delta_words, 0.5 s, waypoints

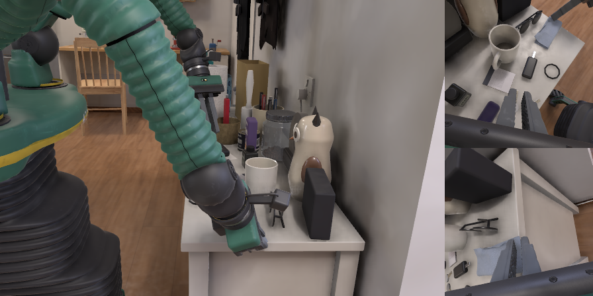R 80 386 634, 36 71 60, 18 58 -79, 11. L -21 265 972, 26 86 -44, -86 -1 -51, 12. Base. Camera 397, 1 31 95, 100 -3 0

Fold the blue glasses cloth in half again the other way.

R away 2 tipnear 1 close 8 L right 1 B500500500
